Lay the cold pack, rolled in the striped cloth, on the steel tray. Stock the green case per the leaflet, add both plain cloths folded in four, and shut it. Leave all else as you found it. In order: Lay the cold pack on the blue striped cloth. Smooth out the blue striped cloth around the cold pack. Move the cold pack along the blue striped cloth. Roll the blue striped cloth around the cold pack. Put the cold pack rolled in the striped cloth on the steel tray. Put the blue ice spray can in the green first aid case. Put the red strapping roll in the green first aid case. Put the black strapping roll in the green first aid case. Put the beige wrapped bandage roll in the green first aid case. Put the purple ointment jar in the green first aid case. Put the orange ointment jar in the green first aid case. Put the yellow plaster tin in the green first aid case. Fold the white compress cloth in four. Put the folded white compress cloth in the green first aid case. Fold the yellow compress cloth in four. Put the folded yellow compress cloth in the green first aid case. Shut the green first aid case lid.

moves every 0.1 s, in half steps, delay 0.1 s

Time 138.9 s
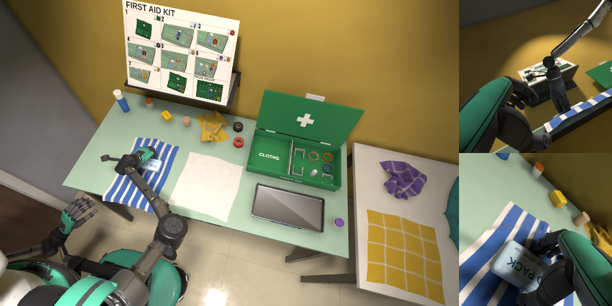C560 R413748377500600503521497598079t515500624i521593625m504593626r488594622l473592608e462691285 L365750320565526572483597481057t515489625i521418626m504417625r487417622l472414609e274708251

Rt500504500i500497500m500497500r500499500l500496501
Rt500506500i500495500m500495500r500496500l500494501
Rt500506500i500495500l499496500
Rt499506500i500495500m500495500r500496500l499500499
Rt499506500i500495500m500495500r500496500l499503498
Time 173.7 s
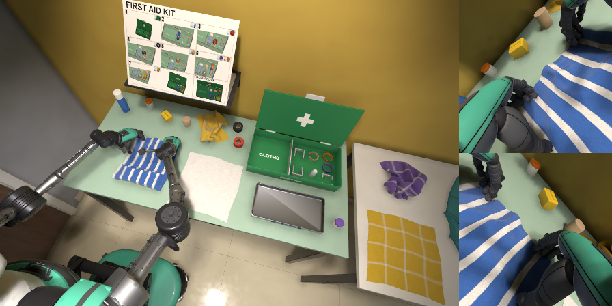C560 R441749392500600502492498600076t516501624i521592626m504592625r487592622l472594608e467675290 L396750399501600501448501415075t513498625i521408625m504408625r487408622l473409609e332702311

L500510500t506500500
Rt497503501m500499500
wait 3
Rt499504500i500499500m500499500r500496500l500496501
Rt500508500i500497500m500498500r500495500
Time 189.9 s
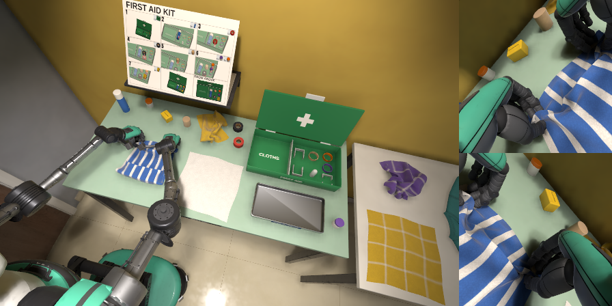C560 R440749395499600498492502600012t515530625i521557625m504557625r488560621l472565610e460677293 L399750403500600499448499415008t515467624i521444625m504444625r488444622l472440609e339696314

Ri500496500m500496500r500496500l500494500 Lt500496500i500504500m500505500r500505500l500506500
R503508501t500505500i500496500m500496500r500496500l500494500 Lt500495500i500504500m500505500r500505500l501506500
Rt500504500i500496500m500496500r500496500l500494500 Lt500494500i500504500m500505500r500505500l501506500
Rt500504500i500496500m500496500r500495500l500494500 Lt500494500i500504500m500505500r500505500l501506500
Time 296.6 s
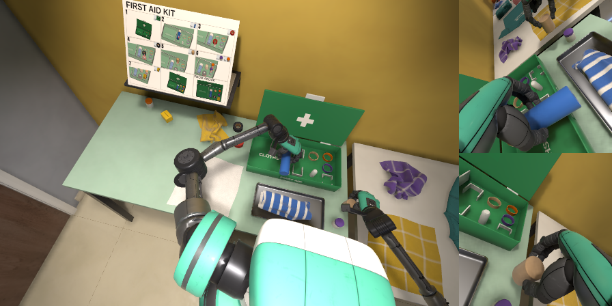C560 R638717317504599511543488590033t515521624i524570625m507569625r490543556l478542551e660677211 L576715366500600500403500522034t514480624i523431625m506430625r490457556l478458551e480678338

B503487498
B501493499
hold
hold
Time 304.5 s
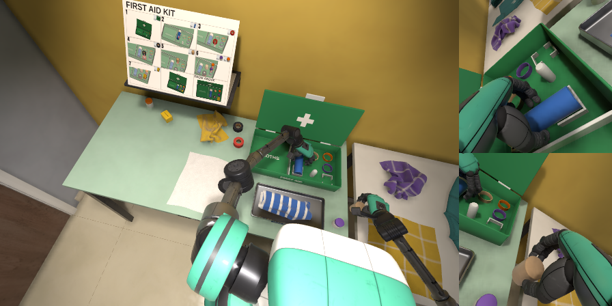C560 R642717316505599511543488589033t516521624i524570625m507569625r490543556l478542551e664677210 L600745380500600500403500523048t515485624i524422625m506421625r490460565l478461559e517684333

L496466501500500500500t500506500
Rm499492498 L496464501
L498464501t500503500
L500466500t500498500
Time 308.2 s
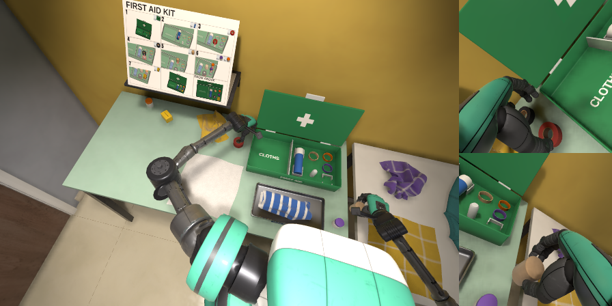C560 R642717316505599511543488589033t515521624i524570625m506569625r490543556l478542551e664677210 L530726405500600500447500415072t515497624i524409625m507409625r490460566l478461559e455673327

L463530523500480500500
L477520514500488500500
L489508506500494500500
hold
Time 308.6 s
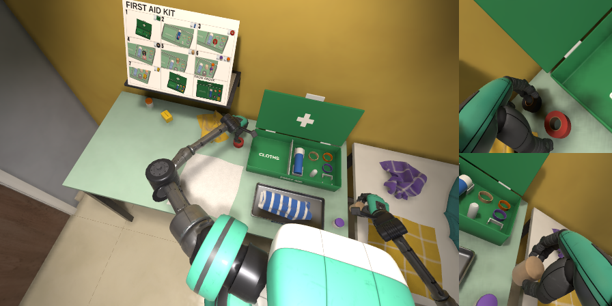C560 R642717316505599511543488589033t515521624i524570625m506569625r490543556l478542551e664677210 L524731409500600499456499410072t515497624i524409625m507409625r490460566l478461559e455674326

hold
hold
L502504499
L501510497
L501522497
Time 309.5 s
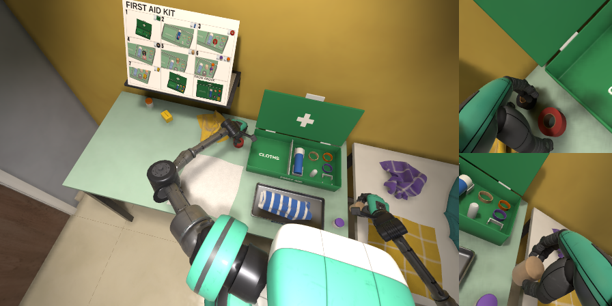C560 R642717316505599511543488589033t515521624i524570625m506569625r490543556l478542551e664677210 L525739408499600500456500410072t515497624i524409625m507409625r490460566l478461559e456676326

L500532500
L500534500
L500532500
L500524500
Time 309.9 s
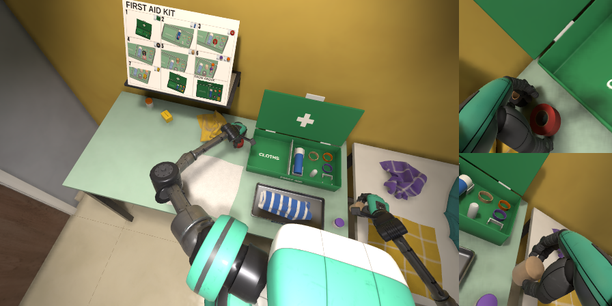C560 R642717316505599511543488589033t515521624i524570625m506569625r490543556l478542551e664677210 L525745408500600500456500410072t515497624i524409625m507409625r490460566l478461559e457678326

L500514500e503498501
hold
L500500500
hold
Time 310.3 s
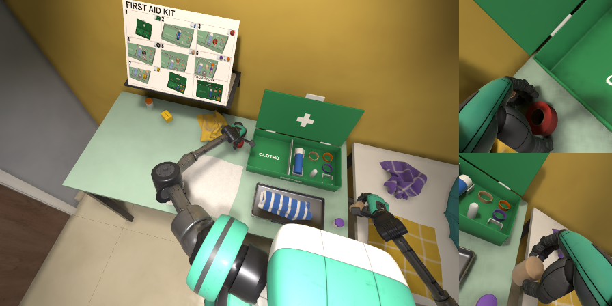C560 R642717316505599511543488589033t515521624i524570625m506569625r490543556l478542551e664677210 L525748408500600500456500410072t515497624i524409625m507409625r490460566l478461559e458679326

hold
Lt500497500i500503500m500503500
Lt500491500i500509500m500509500
Lt500488500i500513500m500512500
Lt500489500i500512500m500512500
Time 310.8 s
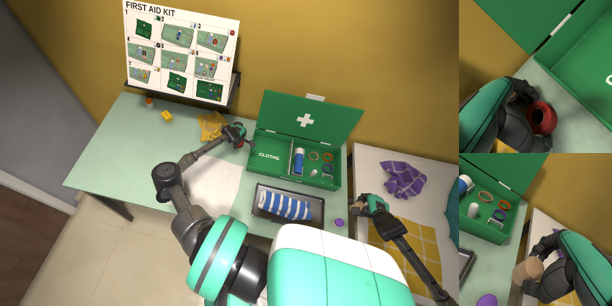C560 R642717316505599511543488589033t515521624i524570625m506569625r490543556l478542551e664677210 L525748408500600500456500410057t515490624i524418625m506417625r490460566l478461559e458679326

Lt500489500i500506500m500510500
Lt500502500i500500501m500505500
Lt500498500i500502500m500501500
Lt501491499i499506499m500503499r500499498l500500498
Lt501482497i499508498m500506498r500500497l501500497
Lt501482497
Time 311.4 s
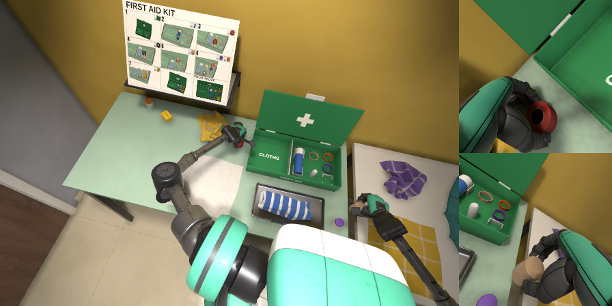C560 R642717316505599511543488589033t515521624i524570625m506569625r490543556l478542551e664677210 L525748408500600500456500410048t515486625i524424625m506423625r490460565l478461558e458679326

Lt501481497i499510499m500509498r500500497l501499497
Lt501483497r500500497
Ll500499498
Lr500500497l500500498
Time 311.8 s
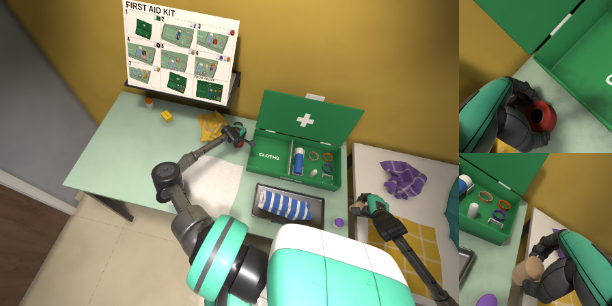C560 R642717316505599511543488589033t515521624i524570625m506569625r490543556l478542551e664677210 L525748408500600500456500410046t515485624i524423625m507423625r490460561l479460555e458679326

hold
Lt501482497r500499497l500499498
hold
hold
Lr500499499l500499499
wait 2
L500488500500498500500r500499499
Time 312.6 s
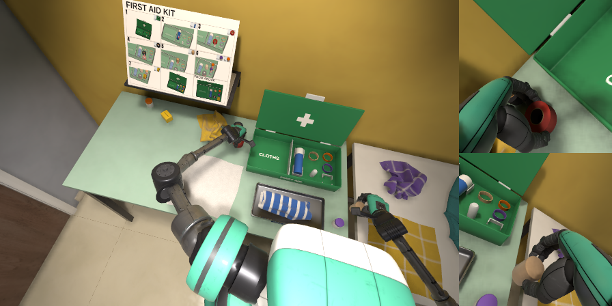C560 R642717316505599511543488589033t515521624i524570625m506569625r490543556l478542551e664677210 L525748408500600500456500410046t515485624i524424626m507423625r490458557l478458551e458679326

L499472498
L499450498
L499436498
L503432497
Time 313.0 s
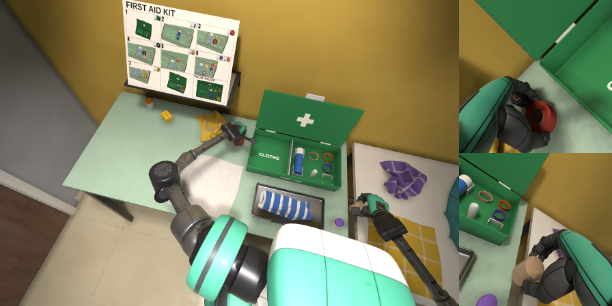C560 R642717316505599511543488589033t515521624i524570625m506569625r490543556l478542551e664677210 L525739408500600501457500410046t515485624i524424626m507423625r490458556l478458551e455676326

L508438491499502498500
L522442484497506499500
L539448477498508501500
Rm500491497 L553462470500510500500
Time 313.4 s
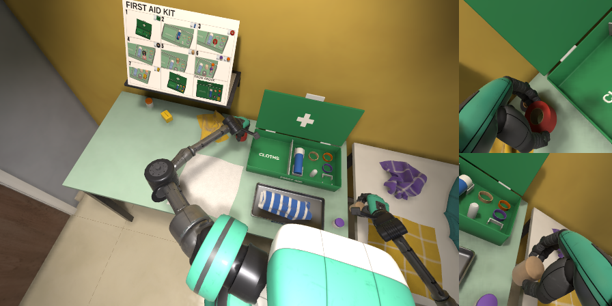C560 R642717316505599511543488589033t515521624i524570625m506569625r490543556l478542551e664677210 L528728405500600500455500411046t515485624i524424626m507423625r490458556l478458551e454673326

L559474468500512500500
L559484468500514500500
L556490471500514500500
L558494471500514500500e524502515
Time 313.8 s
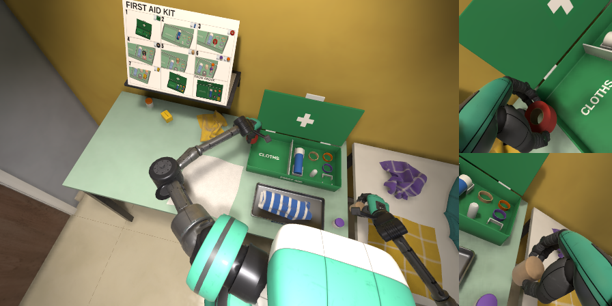C560 R642717316505599511543488589033t515521624i524570625m506569625r490543556l478542551e664677210 L542723398500600500446500416046t515485624i524424626m507423625r490458556l478458551e459674328

L560496470500516500500
L561496469500516500500
L563496469500514500500
L563496469500514500500
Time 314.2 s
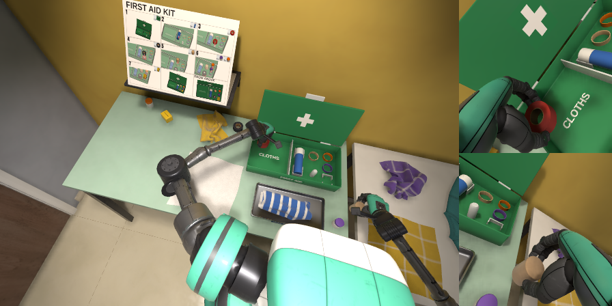C560 R642717316505599511543488589033t515521624i524570625m506569625r490543556l478542551e664677210 L555722391500600500437500422046t515485624i524424626m507423625r490458556l478458551e465676331

L565496468500516500500
L565496468500516500500
L565496468499514498500
L566498470499514498500
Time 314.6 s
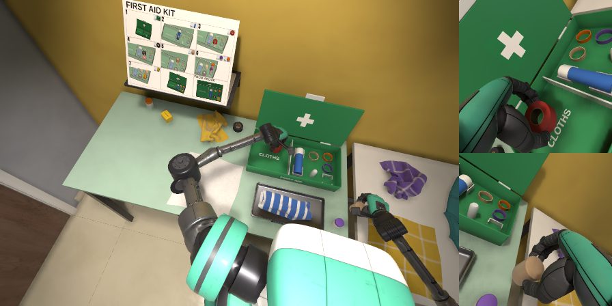C560 R642717316505599511543488589033t515521624i524570625m506569625r490543556l478542551e664677210 L569721385500600500429500430046t515485624i524424626m507423625r490458556l478458551e473678334

L566498470500514500500
L565498468500514500500e546500512
L565498468500516500500
L566498470502516499500
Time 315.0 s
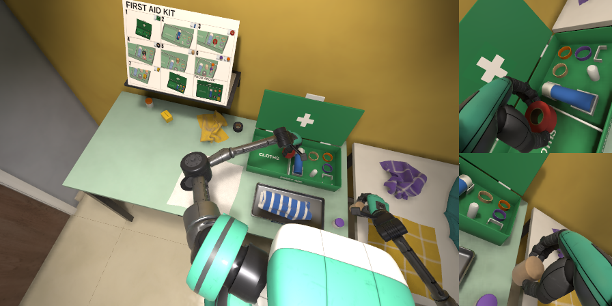C560 R642717316505599511543488589033t515521624i524570625m506569625r490543556l478542551e664677210 L581721379500600500422500437046t515485624i524424626m507423625r490458556l478458551e481679336

L566498470502514499500
L564498471500512500500
L563500469500512500500
L561504469499512498500
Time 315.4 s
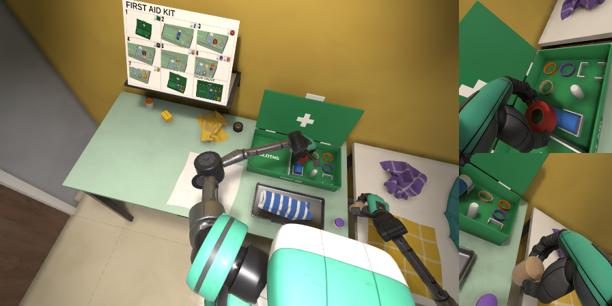C560 R642717316505599511543488589033t515521624i524570625m506569625r490543556l478542551e664677210 L595721373500600500416500445046t515485624i524424626m507423625r490458556l478458551e492680337

L562508471499512498500
L562512471500510500500
L560514472502508499500
L546512479502506499500
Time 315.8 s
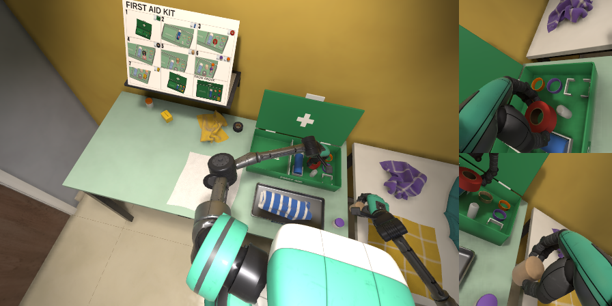C560 R642717316505599511543488589033t516521624i524570625m506569625r490543556l478542551e664677210 L610724366500600500412500453046t515485624i524424626m507423625r490458556l478458551e506682336

L527508487500504500500t503482497m499509497r499499499
L511502494
hold
hold
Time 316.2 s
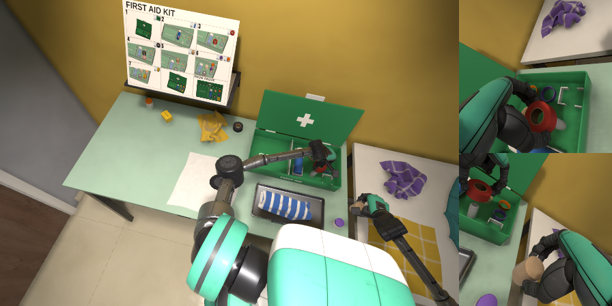C560 R642717316505599511543488589033t515521624i524570625m506569625r490543556l478542551e664677210 L614725364500600500411500455046t516485624i523424626m506424625r490457556l478458551e510682335

L500504500t500482497m500508498
L500508500
L500516500500502500500e496500501
L498524501
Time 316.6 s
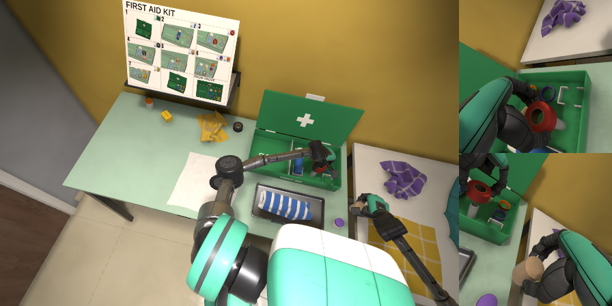C560 R642717316505599511543488589033t515521624i524570625m506569625r490543556l478542551e664677210 L614727364500600500411500455046t515485624i523424626m506424625r490457556l478458551e509682335

L499526503
L498526501502500499500
L500520500
L500512500
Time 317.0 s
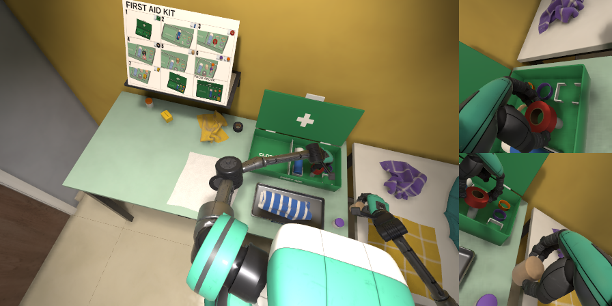C560 R642717316505599511543488589033t515521624i524570625m506569625r490543556l478542551e664677210 L614732364500600501411500455046t515485624i523424626m506424625r490457556l478458551e509684335

hold
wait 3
L500500500
L500504500t499482497i500509498
L500508500
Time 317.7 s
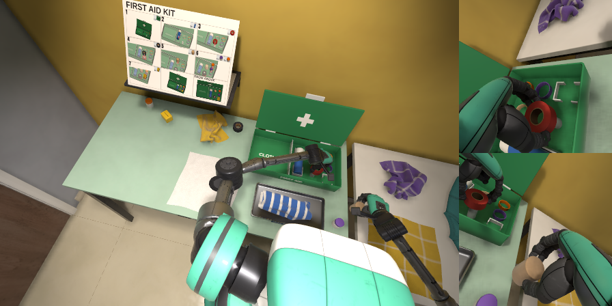C560 R642717316505599511543488589033t515521624i524570625m506569625r490543556l478542551e664677210 L614733365500600501411500455046t515485624i523424626m506424625r490457556l478458551e509684335

L498510501
L497512499
L500512500
L500510500t502482497m500509498
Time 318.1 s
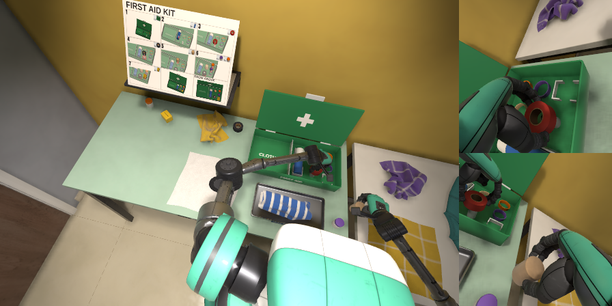C560 R642717316505599511543488589033t515521624i524570625m506569625r490543556l478542551e664677210 L614735364500600501411500455046t513485624i524424625m506423625r490457556l478458551e509686334

L500510500
L500510500
L500510500
L498510501
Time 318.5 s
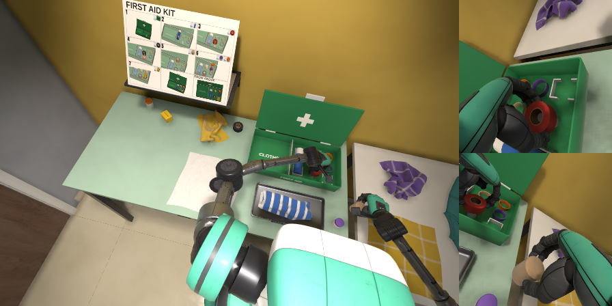C560 R642717316505599511543488589033t515521624i524570625m506569625r490543556l478542551e664677210 L614738364500600501411500455046t514485624i524424625m506423625r490457556l478458551e510686334

L498510501
L500512500
L500512500
L500512500
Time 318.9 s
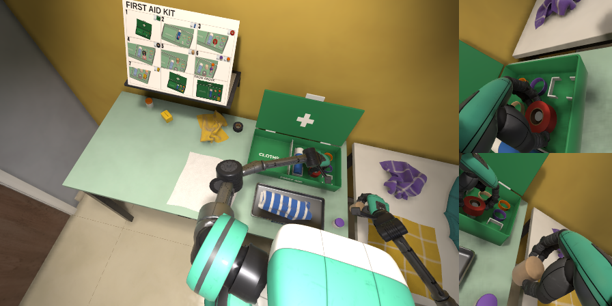C560 R642717316505599511543488589033t516521624i524570625m506569625r490543556l478542551e664677210 L614740364500600501411500455046t514485624i524424625m507423625r490457556l478458551e510687333

L498510501t502482497
L498510501498502501500
L500510500
L500510500
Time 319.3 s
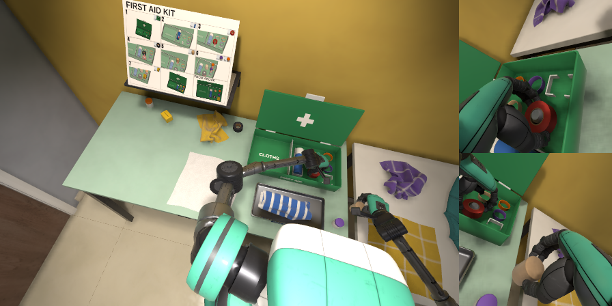C560 R642717316505599511543488589033t515521624i524570625m506569625r490543556l478542551e664677210 L614742364500600500410500456046t515485624i524424625m507424625r490457556l478458551e510688333

L500510500
L500510500
L500510500
L500510500
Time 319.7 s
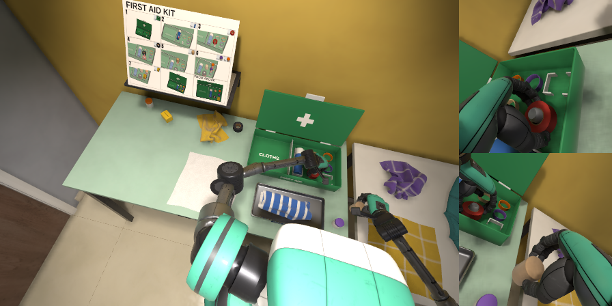C560 R642717316505599511543488589033t515521624i524570625m506569625r490543556l478542551e664677210 L614745364500600500410500456046t515485624i524424625m506424625r490457556l478458551e511689332

L498510501
L498512501
L500510500
L500506500
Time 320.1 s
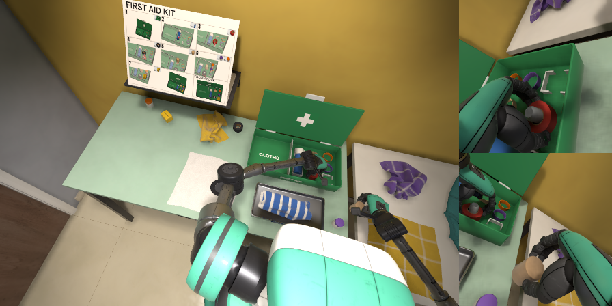C560 R642717316505599511543488589033t515521624i524570625m506569625r490543556l478542551e664677210 L614747364500600500410500456046t515485624i524424625m506424625r490457556l478458551e511690332

hold
hold
L500502500500498500500t501491499i499504500m500504499
L498498501t500499500i500500501m500500501
Rm499491496 L498498501500498500500t500501500i500499500m500499500
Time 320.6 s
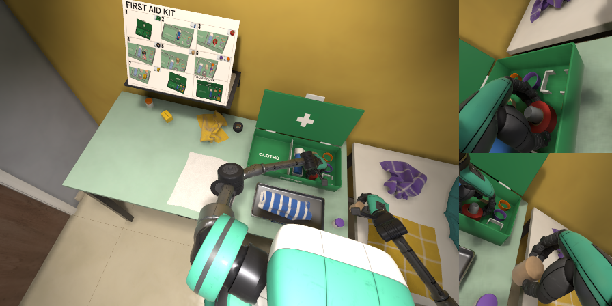C560 R642717316505599511543488589033t515521624i524570625m506569625r490543556l478542551e664677210 L614747364500600500410500456047t515486624i524424625m507424625r490457556l478458551e511690332

Lt500502500i500499500m500499500
Lt500502500i500498499m500498499
Lt500502500i500497500m500497500
Lt500504500i500494500m500494500r500502504l501502502
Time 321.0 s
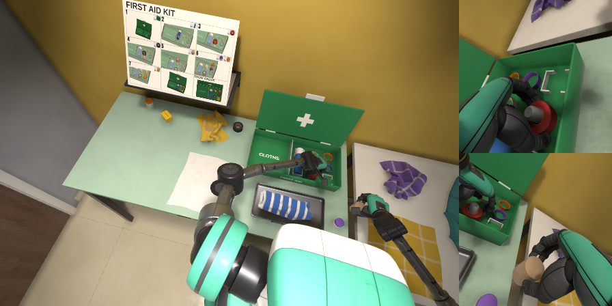C560 R642717316505599511543488589032t516521624i524570625m506568625r490543556l478542551e664677210 L614747365500600500411500455052t515488624i525421625m507421625r490457556l478458551e511690332

Lt500503500r500501504l500501503
Li499496500r500502507l501502505
Ll500500504
Lr500500504l500501502
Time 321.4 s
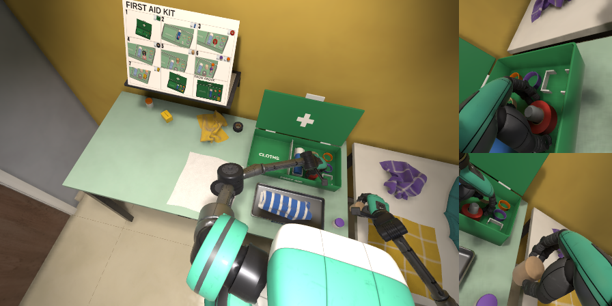C560 R642717316505599511543488589032t516521624i524570625m506568625r490543556l478542551e664677210 L614747365500600500411500455060t515491624i524416625m507416625r490459562l478460556e511690332

L500492500r500500502l500500502
L502484499r500500502
L502470499l501500502
L499460498t500499500r500500502
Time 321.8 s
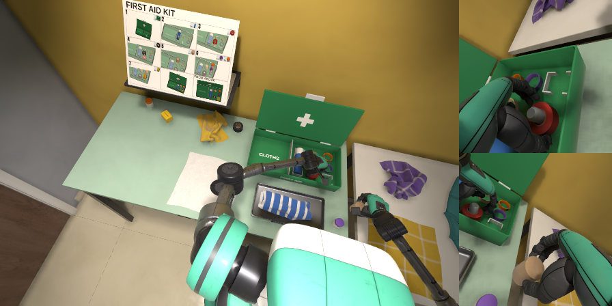C560 R642717316505599511543488589032t516521624i524570625m506568625r490543556l478542551e664677210 L614744364500600500411500455061t515492624i524416625m507416625r490459565l478460558e510689332

L499452498e496478512
L500454500500502500500l500501501
L502464499
L502478499
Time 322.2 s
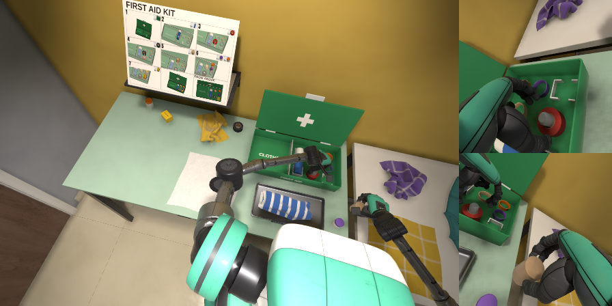C560 R642717316505599511543488589032t516521624i524570625m506568625r490543556l478542551e664677210 L614735364500600500410500455060t515491624i524416625m507416625r490459566l478461559e510686334

hold
hold
L497500499
hold
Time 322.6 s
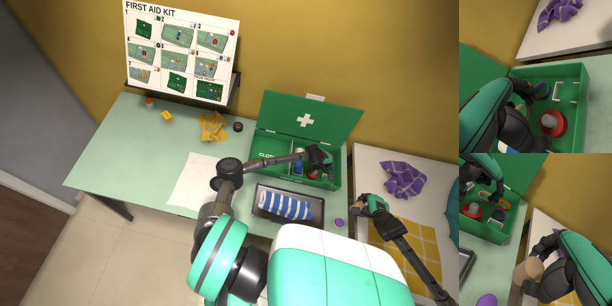C560 R642717316505599511543488589032t516521624i524570625m506568625r490543556l478542551e664677210 L614733364500600500410500456060t515491624i524416625m507416625r490459566l478461560e510685334

hold
L496488501500498500500t500503500i500497500m500497500
L491476505500494500500t500506500i500494500m500493500
L478464511500490500500t500506500
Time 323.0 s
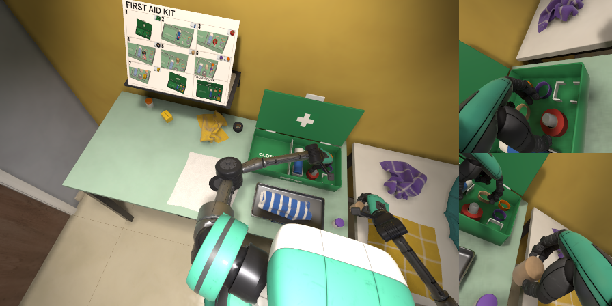C560 R642717316505599511543488589032t516521624i524570625m506568625r490543556l478542551e664677210 L613731365500600500411500454065t515493624i524413625m507413625r490459566l478461560e509684335

L465458516501486502500
L456466521500480500500
L451478524500476500500
L444488527500476500500
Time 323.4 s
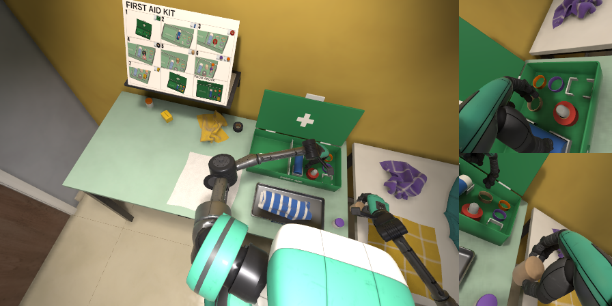C560 R642717316505599511543488589032t516521624i524570625m506568625r490543556l478542551e664677210 L604724369500600500418500442072t515497624i524410625m507409625r490459566l478461560e502682337

L440490530500476500500
L435492534498474501500e453490503
L432492535498474501500
L430492538501474502500
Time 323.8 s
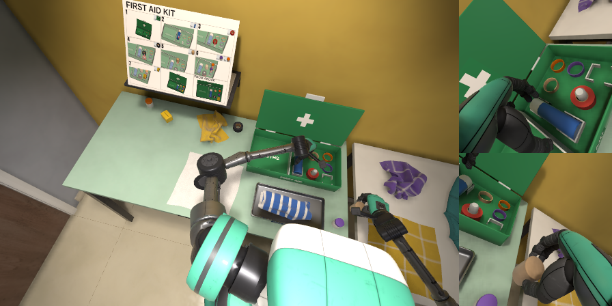C560 R642717316505599511543488589032t516521624i524570625m506568625r490543556l478542551e664677210 L591722376500600500431500428072t515497624i524410625m507409625r490459566l478461560e491681337

L428496538501474502500
L429496540500474500500
L429496540500476500500
L431498540500476500500
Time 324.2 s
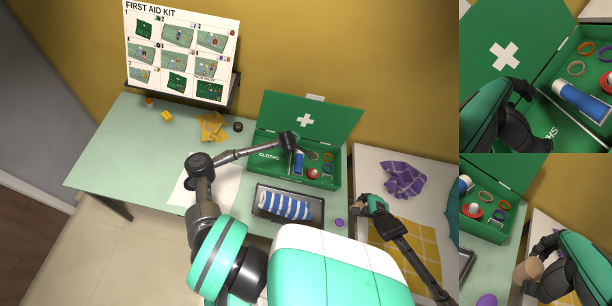C560 R642717316505599511543488589032t516521624i524570625m506568625r490543556l478542551e664677210 L576722384500600500446500416072t515497624i524410625m507409625r490459566l478461560e481680336

L433498539498474501500e465488495
Rt500520495m501492497 L435498538498474501500e469486495
L435500540501476502500
L435502540501476502500
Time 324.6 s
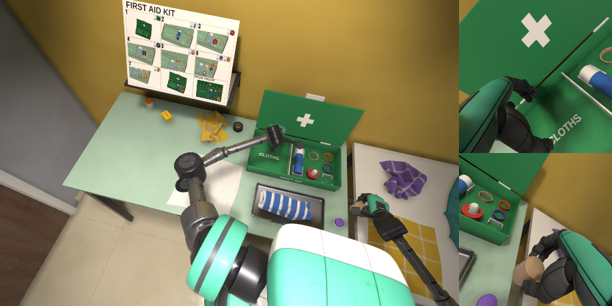C560 R642717316505599511543488589032t515521624i524570625m506569625r490543556l478542551e664677210 L563721392500600500460500408072t515497624i524410625m507409625r490459566l478461560e476678335

L436504542500474500500
L436506542500474500500
L438506541500474500500
Rt503520496 L440506543500474500500
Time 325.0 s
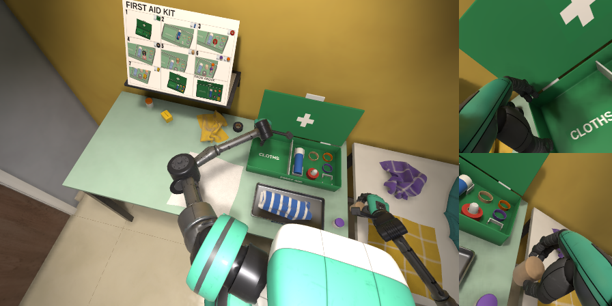C560 R642717316505599511543488589033t514522624i524569625m507569625r490543556l478542551e664677210 L548723402500600500481500402072t515497624i524410625m507409625r490459566l478461560e470677333

L441508545500476500500
L445510545500476500500
L450512546501476502500e503494503
L457518548501478502500
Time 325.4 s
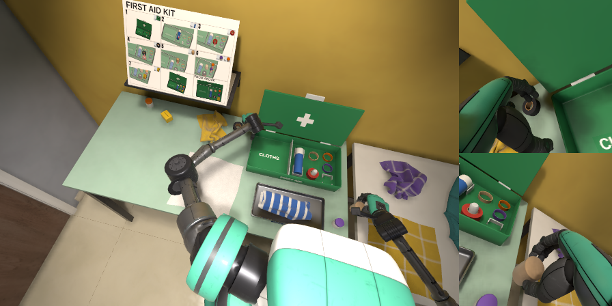C560 R642717316505599511543488589033t515521625i524569625m507569625r490543556l478542551e664677210 L537725410500600499497499400072t515497624i524410625m507409625r490459566l478461560e469677333

L460524551502482499500
L465534554502484499500
L467540555500484500500
L475546552500488500500
